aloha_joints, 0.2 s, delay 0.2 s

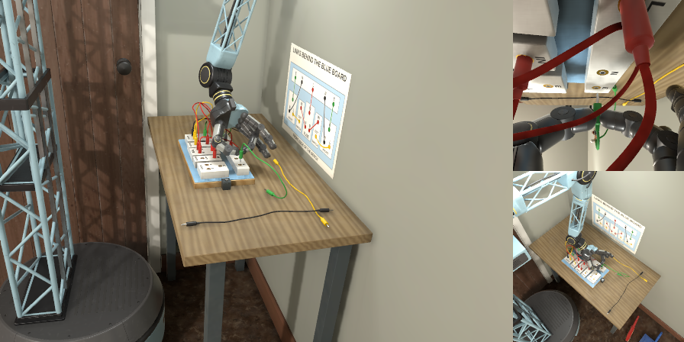R joints 0 86 3 109 -114 58 111, 535 -183 84, 19 -75 -64, 98 20 6, 3, tips 0 -15 158, 30 93 177, 0 11 161, -30 92 177. Torso joints 903. Camera 265 -1342 616, 24 86 -44, 97 -23 8
[0.001, 1.499, 0.050, 1.908, -1.983, 1.015, 1.942, 0.02, 0.000, -0.015, 0.158, 0.030, 0.093, 0.177, 0.000, 0.011, 0.161, -0.030, 0.092, 0.177, 0.903]

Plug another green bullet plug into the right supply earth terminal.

[0.002, 1.498, 0.049, 1.908, -1.985, 1.014, 1.942, 0.00, 0.000, -0.007, 0.152, 0.030, 0.093, 0.177, 0.000, 0.000, 0.156, -0.030, 0.093, 0.177, 0.903]
